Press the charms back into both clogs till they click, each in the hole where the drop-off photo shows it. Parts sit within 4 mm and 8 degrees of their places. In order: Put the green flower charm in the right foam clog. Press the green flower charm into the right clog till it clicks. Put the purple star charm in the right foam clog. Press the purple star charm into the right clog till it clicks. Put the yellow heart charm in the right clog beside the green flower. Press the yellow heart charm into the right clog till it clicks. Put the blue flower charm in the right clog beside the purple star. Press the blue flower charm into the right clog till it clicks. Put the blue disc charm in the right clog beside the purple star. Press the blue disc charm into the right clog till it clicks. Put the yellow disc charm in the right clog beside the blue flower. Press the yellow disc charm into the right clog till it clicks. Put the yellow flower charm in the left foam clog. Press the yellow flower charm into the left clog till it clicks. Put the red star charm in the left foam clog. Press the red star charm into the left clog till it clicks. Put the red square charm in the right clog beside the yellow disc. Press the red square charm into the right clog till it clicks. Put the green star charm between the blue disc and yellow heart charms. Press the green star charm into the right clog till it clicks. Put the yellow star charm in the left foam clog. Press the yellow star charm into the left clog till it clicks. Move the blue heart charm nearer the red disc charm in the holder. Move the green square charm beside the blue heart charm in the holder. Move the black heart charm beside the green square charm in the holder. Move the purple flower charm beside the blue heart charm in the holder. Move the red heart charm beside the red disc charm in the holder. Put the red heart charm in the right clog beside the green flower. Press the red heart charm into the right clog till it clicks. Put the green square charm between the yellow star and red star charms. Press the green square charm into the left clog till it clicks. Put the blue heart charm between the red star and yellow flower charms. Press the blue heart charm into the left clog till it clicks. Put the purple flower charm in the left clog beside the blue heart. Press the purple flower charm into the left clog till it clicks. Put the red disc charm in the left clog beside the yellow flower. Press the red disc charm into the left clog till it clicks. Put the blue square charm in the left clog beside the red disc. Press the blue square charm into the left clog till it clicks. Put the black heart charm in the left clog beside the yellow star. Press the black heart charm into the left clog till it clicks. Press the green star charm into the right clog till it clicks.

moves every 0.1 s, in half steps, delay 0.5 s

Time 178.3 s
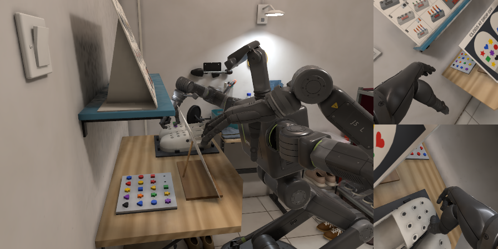C517 R478602551499599516426509433021t517521607i517572608m506543574r490541566l479539559e532573626 L525562393474596509591528470096t515512623i521394624m504394625r487393622l472396602e617572366

R491534453485464503500e481516489 Le494504499
R486530457487464502500
R483526456487462499500
R481524460489462498500
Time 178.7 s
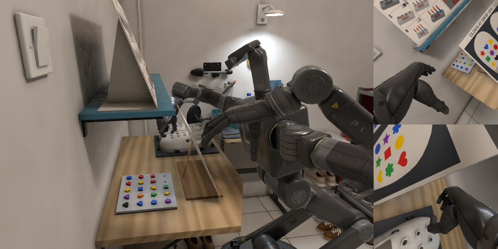C517 R477607535492599511446506416021t517521607i517572608m506543574r490541566l479539559e522571622 L525562393474596509591528470096t515512623i521394624m504394625r487393622l472396602e618571366

R478520462489462498500
R478518462491462497500
R478516462495462496500
R481512460496462498500
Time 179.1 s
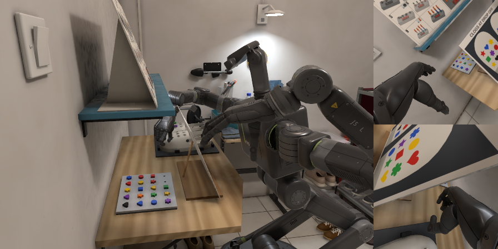C517 R474613527490599502466498406021t517521607i517572608m506543574r490541566l479539559e519573620 L525561393474596509591528470096t515512623i521394624m504394625r487393622l472396602e617572366

R484508458497462499500
R489508454500460500500e450504446
R494506451501460502500e450500442
R499504443502462506500
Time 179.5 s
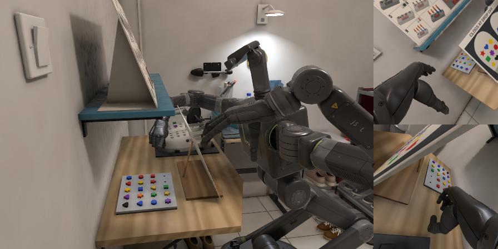C517 R470617518493600493492492401021t517521607i517572608m506543574r490541566l479539559e511576614 L525562393474596509591528470096t515512623i521394624m504394625r487393622l472396602e617572366

R505506435501462509500
R509504422500462512500
R513504415500462512500
R513502407499462510500e456500407
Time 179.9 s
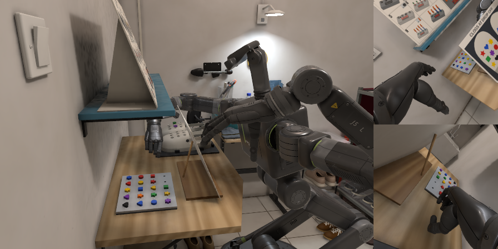C517 R467619508497599491523492403021t517521607i517572608m506543574r490541566l479539559e499578602 L525562393474596509591528470096t515512623i521394624m504394625r487393622l472396602e617571366

R507502405500462507500e460498395
R502500405502464503500e465498384
R500500405503462501500e473500374
R498500413503466498500e482500378
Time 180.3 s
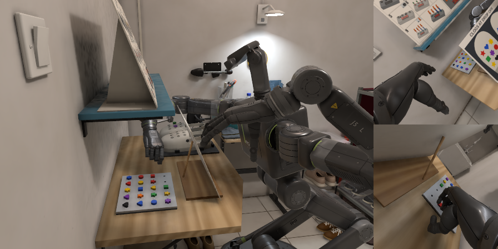C517 R468621493493599490548495412021t517521607i517572608m506543574r490541566l479539559e489580587 L525562393474596509591528470096t515512623i521394624m504394625r487393622l472396602e617572366

R498502425503470498500e491500388
R499506441503476501500
R500512457501482502500
R501512476501490502500
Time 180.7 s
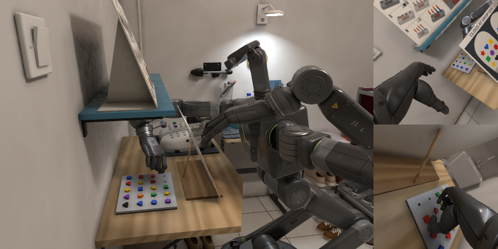C517 R468621473493599489569497428021t517521607i517572608m506543574r490541566l479539559e482579564 L525562393474596509591528470096t515512623i521394624m504394625r487393622l472396602e617571366

R501506490
R500500500
hold
hold
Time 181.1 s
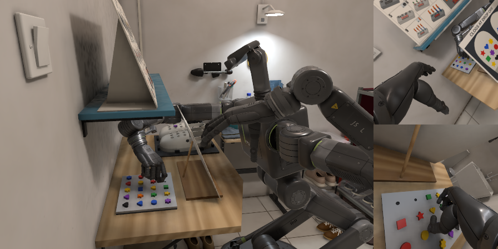C517 R468623460496599490581498442021t517521607i517572608m506543574r490541566l479539559e481580545 L525562393474596509591528470096t515512623i521394624m504394625r487393622l472396602e617571366

hold
hold
R502496503
R503496505
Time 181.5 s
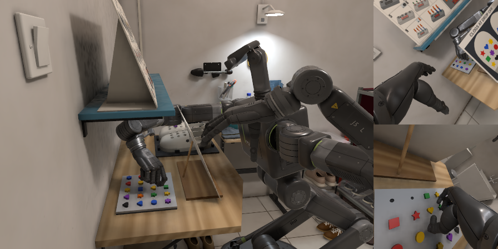C517 R468624458495599491582499443021t517521607i517572608m506543574r490541566l479539559e481580543 L525562393474596509591528470096t515512623i521394624m504394625r487393622l472396602e617571366

hold
hold
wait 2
R501498502
hold
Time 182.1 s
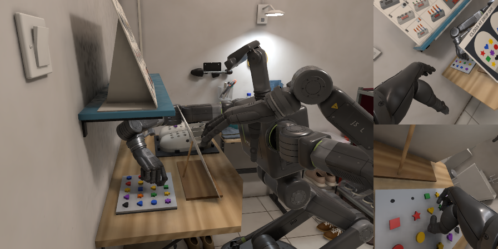C517 R468624459495599491582499443021t517521607i517572608m506543574r490541566l479539559e481580543 L525562393474596509591528470096t515512623i521394624m504394625r487393622l472396602e617571366

hold
R501516502499498498500t500502500i501495500
R501532502
R501532502i501495500
R501516502t500503500i500495500
Rt500504500i500495500
Ri500495500
Rt501504500i501495500
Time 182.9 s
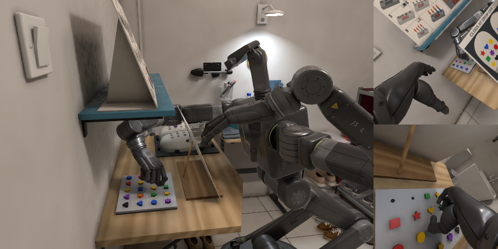C517 R468626459496599490582498443019t517522607i517569608m506543574r490541566l479539559e481582543 L525562393474596509591528470096t515512623i521394624m504394625r487393622l472396602e617571366

Rt501504500i501495500
Rt501504500i501495500
Rt500504500i499500500
Rt500500499i500498499
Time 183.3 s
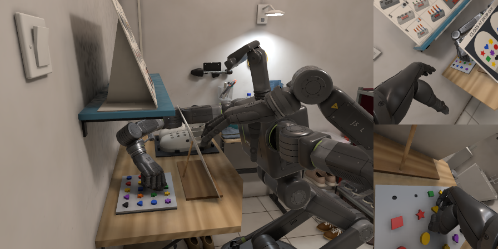C517 R468629458496599490583498444014t517525607i518564608m506543574r490541566l479539559e481584543 L525562393474596509591528470096t515512623i521394624m504394625r487393622l472396602e617571366

Rt500501498i500497498m500500497r500500498l500501498
Ri501496498r500500497l501500497
Rt501502499i501496499m500500497l501500497
Rt500502499m500500497r500500497l501500498
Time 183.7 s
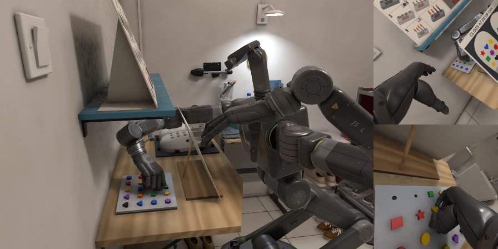C517 R468629458496599490583498444007t517530607i518560608m506543574r490541566l479539559e481584543 L525562393474596509591528470096t515512623i521394624m504394625r487393622l472396602e617571366

Rm500500497r500500497l500501498
R502492503m500500497
R502482506m500500497r499501498l500501498
R500468514497502499500
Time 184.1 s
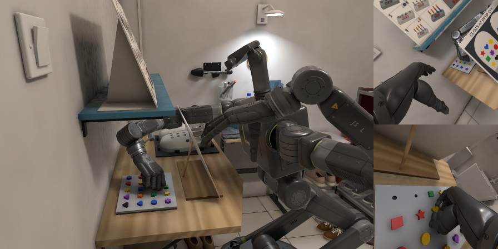C517 R468630458496599490583498444007t517530606i518560607m506544571r490541564l479539557e481584543 L525562393474596509591528470096t515512623i521394624m504394625r487393622l472396602e617571366

R500460529496508498500e496480538
R501464557493520497500e498486580
R503472584492530496500e505496617
R502480602488536493500e516508638
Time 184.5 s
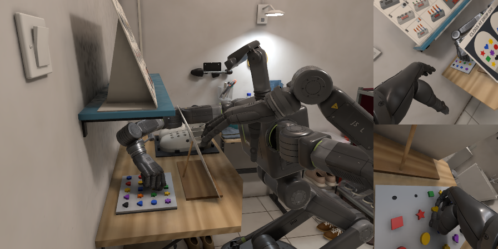C517 R468629459496599491583498444006t518531606i518560608m506544568r491541561l479540555e481583543 L525562393474596509591528470096t515512623i521394624m504394625r487393622l472396602e617571366

R502488604487536494500e528510637
R502492602488536496500e538510631
R505490595491538497500e546506621
R508488588492538496500e554500611
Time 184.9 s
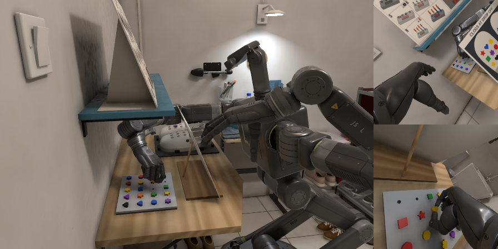C517 R468623464497599489579496439006t518531606i518560608m506544566r490541560l479541554e481581551 L525562393474596509591528470096t515512623i521394624m504394625r487393622l472396602e617572366

R508486585493538497500
R509484583494538499500
R511486579497538499500
R512482573498540501500
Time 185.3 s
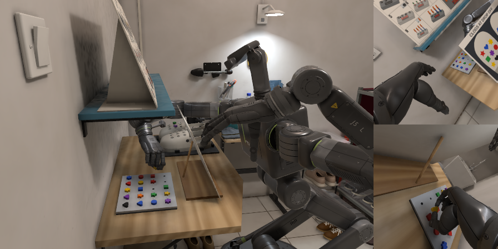C517 R468620486495598481558487420006t518531606i518560608m506544566r490541560l479541554e488582585 L525562393474596509591528470096t515512623i521394624m504394625r487393622l472396602e617572366

R512478569498540501500
R513476568501540502500
R516474564503538501500
R516472561504538502500
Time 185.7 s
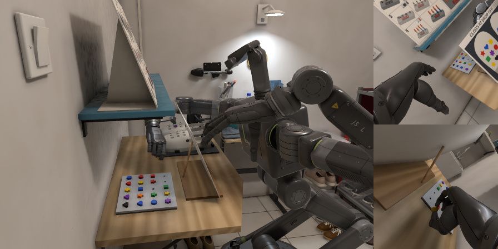C517 R470618503491597478534482408006t518531606i518560608m506544566r490541560l479541554e501581604 L525562393474596509591528470096t515512623i521394624m504394625r487393622l472396602e618571366

R517472558506538501500
R516472557507538500500
R513474556506538498500t500501500i501495498r500501499
R511474557505540497500
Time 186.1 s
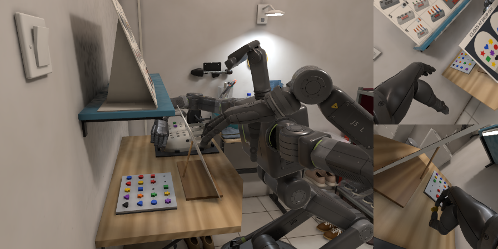C517 R471614515485597481511482402006t518531606i518560608m506544566r490541560l479541554e511579614 L525562393474596509591528470096t515512623i521394624m504394625r487393622l472396602e617571366

R510474558507540496500
R507474558508538495500
R505476559507538493500
R504480557506538494500
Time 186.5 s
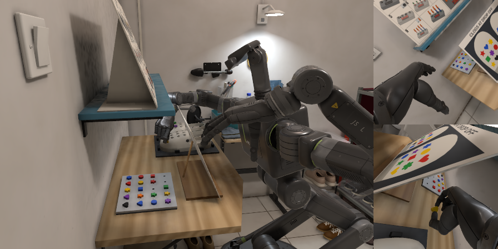C517 R475608529480597490482486403006t518531606i518560608m506544566r490541560l479541554e527576624 L525562393474596509591528470096t515512623i521394624m504394625r487393622l472396602e617571366

R504482557504538492500
R504482557504538492500
R502484558504538492500
R503488555503538493500
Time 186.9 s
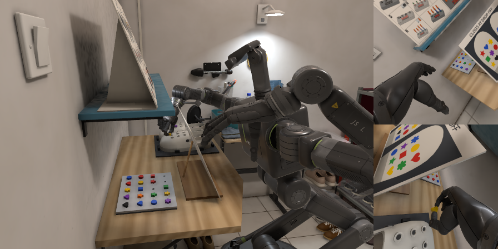C517 R476603541481598499456491411006t518531607i519560608m506544566r490542559l479540554e535575628 L525562393474596509591528470096t515512623i521394624m504394625r487393622l472396602e617571366

R503490555502540492500
R503492555500540493500
R505492554500538493500
R505494554501538494500e523508506
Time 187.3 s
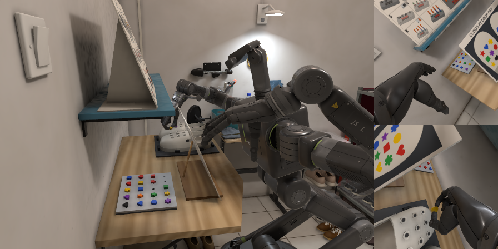C517 R477600551486599506436496424006t518531607i519560608m506544566r490542559l479540554e540576629 L525562393474596509591528470096t515512623i521394624m504394625r487393622l472396602e617571366

R505494554501540494500e518510505
R504494553499540496500e519508504
R504494550497538495500e519506504
R507496551497538495500
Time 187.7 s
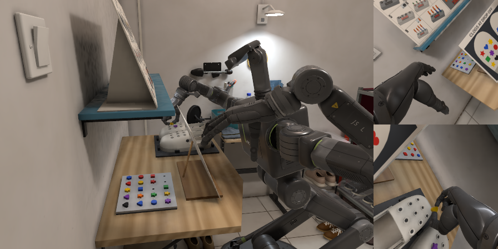C517 R478598564494599509415500447006t518531607i519560608m506544566r490542559l479540554e547576631 L525562393474596509591528470096t515512623i521394624m504394625r487393622l472396602e617571366

R507496551498538497500
R507496551499540498500
R509498547497540499500
R511498546496540501500
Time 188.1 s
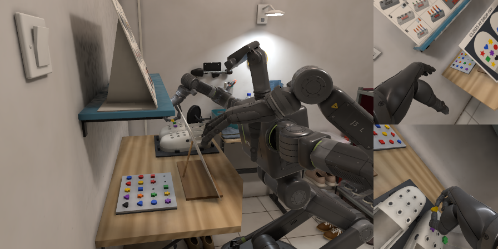C517 R480597575501600509404503471006t518531607i519560608m506544566r490542559l479540554e552578632 L525562393474596509591528470096t515512623i521394624m504394625r487393622l472396602e617572366

R514498543497538502500
R516500542498538504500
R516502540499538506500e527510501
R517504537499538506500e524512501
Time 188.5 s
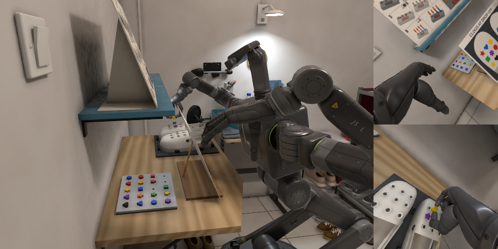C517 R481597585505600506400505498006t518531607i519560608m506544566r490542559l479540554e556579632 L525562393474596509591528470096t515512623i521394624m504394625r487393622l472396602e617572366

R518504534499538506500
R515506531499534506500
R515506526502528506500
R512508521501522504500
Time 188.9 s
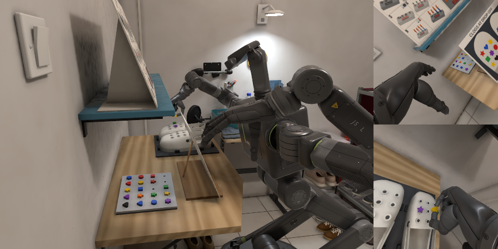C517 R484597593504600502403503525006t518531607i519560608m506544566r490542559l479540554e562580633 L526562393474596509591528470096t515512623i521394624m504394625r487393622l472396602e617572366

R507510514501516502500
R503508508
R501504502
R500500500500500500500
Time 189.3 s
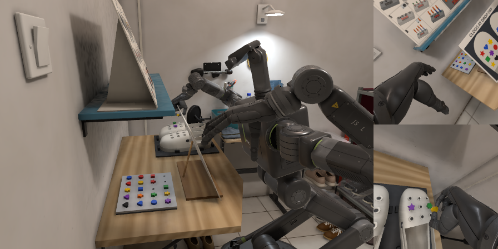C517 R487598600500600501412500548006t518531607i519560608m506544566r490542559l479540554e567581632 L526562393474596509591528470096t515512623i521394624m504394625r487393622l472396602e617571366

hold
hold
hold
hold
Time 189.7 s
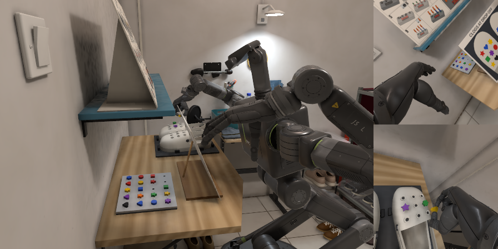C517 R489600603499600501417498556006t518531607i519560608m506544566r490542559l479540554e569581632 L526562393474596509591528470096t515512623i521394624m504394625r487393622l472396602e617571366

R496500498
hold
hold
hold
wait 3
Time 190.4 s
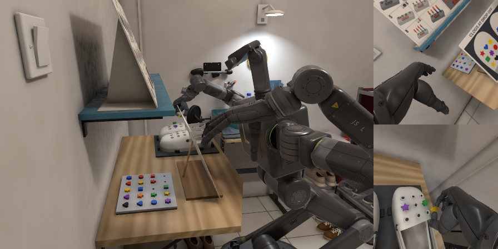C517 R489600603498600501417498556006t518531607i519560608m506544566r490542559l479540554e569581632 L526562393474596509591528470096t515512623i521394624m504394625r487393622l472396602e617571366

R501520497500504500500
R501538497500508500500
R502538499
R500524500
R500514500
R500512500
hold
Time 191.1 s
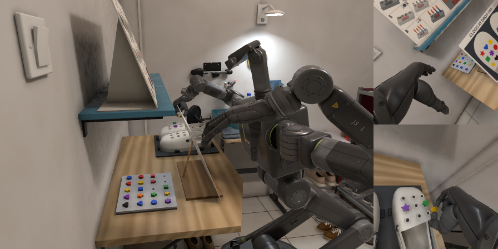C517 R489602602499600501418498558006t518531607i519560608m506544566r490542559l479540554e570581632 L526562393474596509591528470096t515512623i521394624m504394625r487393622l472396602e617571366

hold
hold
R499502498i500498499
R499504498t500501500i500499500
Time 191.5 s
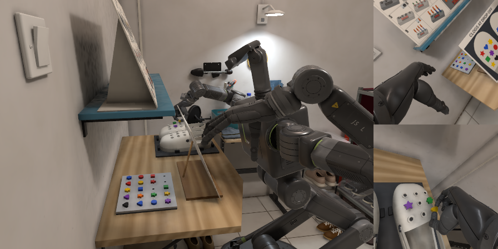C517 R489607602499600501419498559006t518531607i519560608m506544566r490542559l479540554e571581632 L526562393474596509591528470096t515512623i521394624m504394625r487393622l472396602e617571366

Rt500499500i500501500
R498500501500498500500t500497500i500502500
R498486501501488502500t500496500i500502500
R496472501503478505500t500496500i500503500e513514498
R481472503503472508500t499497500i499506500m500500503r500500502l500500502
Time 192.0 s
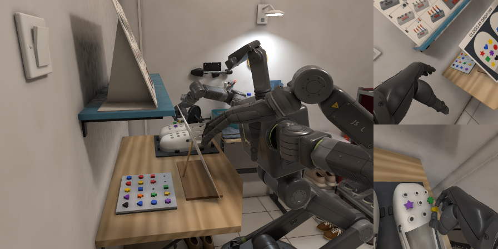C517 R489608602498600501419498559006t518531607i519560608m506544566r490542559l479540554e572581632 L526562393473596509591528470096t515512623i521394624m504394625r487393622l472396602e617571366

R466486506503472508500t500499500i499505499m500500505r500499505
R470498505502482503500m500500506
R487504502m500500505r500498503l500500502
R497506499r500500502
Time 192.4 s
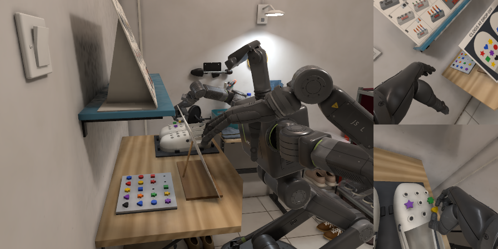C517 R489606602497600502415496553011t518527607i519563609m506544566r490542559l479540554e573582632 L526562393474596509591528470096t515512623i521394624m504394625r487393622l472396602e617571366

R500508500r500500502l500500502
R500512500
R500516500
R500528500l500500501
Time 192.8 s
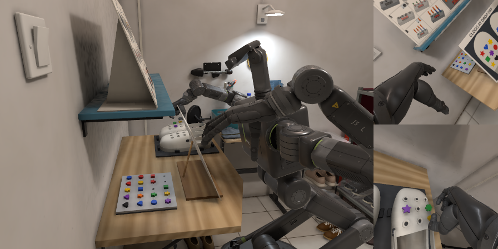C517 R484604603494600503409493541015t518526607i518568608m506543573r490541564l478540556e573582632 L526562393474596509591528470096t515512623i521394624m504394625r487393622l472396602e617571366

R500544500t500500501
R498542501l501499501
Rt500497504
Rt501495506
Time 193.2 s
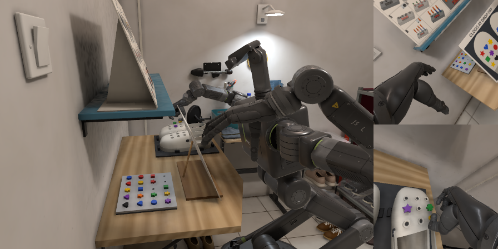C517 R484606603493600503409493541014t517527606i518568608m506543574r490541566l478540558e574582632 L526562393473596509591528470096t515512623i521394624m504394625r487393622l472396602e617571366

Rt501494507l500499501
Rt502494509
R496524505t501488510i499505500
R496502505t502486510
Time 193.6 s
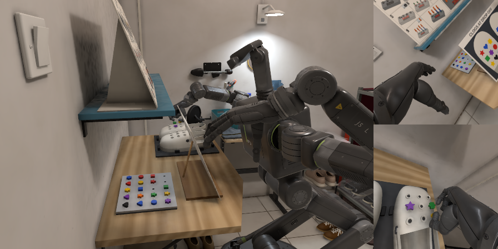C517 R485608602493600503409492541011t516530600i518568608m506543574r490541566l479540559e575582632 L527562392473596509591528470096t515512623i521394624m504394625r487393622l472396602e617571366

R494486499503496501500t502485510e493504500
R491474487504490502500t502486508e481502500
R484470465504482502500t502489505e466498503
R472472447507472503500t501497500
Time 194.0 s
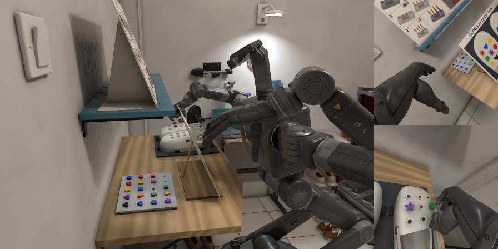C517 R484607602494600502409493541013t516528601i518569608m506543574r490541566l478539560e574582632 L526562393473596509591528470096t515512623i521394624m504394625r487393622l472396602e617571366

R462482434508466502500t499506496
R458490429510464501500t499508495
R457494428508462502500
R459494426508460504500t499503498
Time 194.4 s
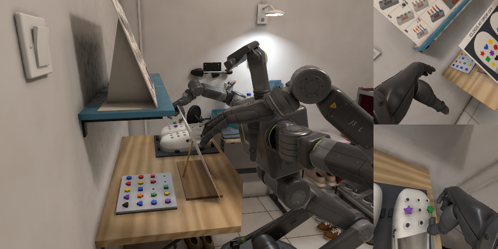C517 R482603600494600504407493535030t518513612i517573608m506543574r490541566l478539560e570582632 L525562393474596508591528470096t515512623i521394624m504394625r487393622l472396602e617572366

R462496427507460507500
R462498427507462507500
R463502429505462508500
R463504429505462508500
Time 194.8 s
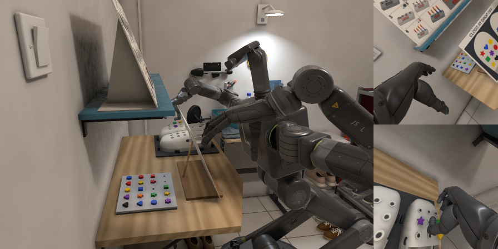C517 R474600587492599508401491511023t517520607i517573608m506543574r490541566l478539560e557579632 L526561393473596509591528470096t515512623i521394624m504394625r487393622l472396602e617572366

R463508429504462509500
R463512429500462512500
R463516429498462511500
R463518429498460511500
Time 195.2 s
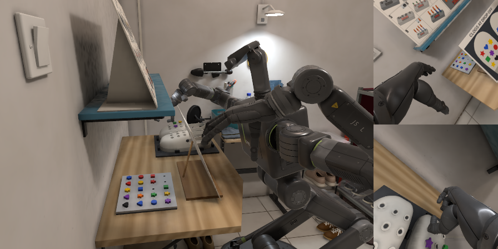C517 R467600574486598510402487487022t516521606i517573608m506543574r490541566l478539560e548577631 L526562393474596509591528470096t515512623i521394624m504394625r487393622l472396602e617572366

R461520430497462509500e456496484
R462522431494462506500
R462524427495460503500
R462530424496460501500
